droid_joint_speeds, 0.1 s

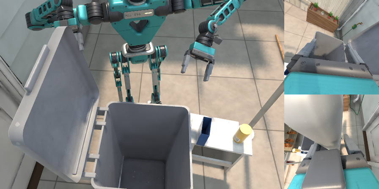R joints 153 93 -101 139 -92 89 -127, 355 -332 1238, 81 1 -58, -7 -99 -11, 78. L joints 134 56 -124 115 69 -30 -107, 550 160 1195, 79 -44 -43, -30 -89 35, 94. Torso joints 216. Camera 1102 -142 1919, -56 8 -82, 17 99 -2

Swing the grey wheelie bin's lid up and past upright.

[-0.42, 0.74, 0.49, -0.22, 0.22, -0.20, -0.66, 0.17, -0.53, 0.44, -0.02, 0.16, -0.37, 0.02, -0.45, 0.00, 0.000]
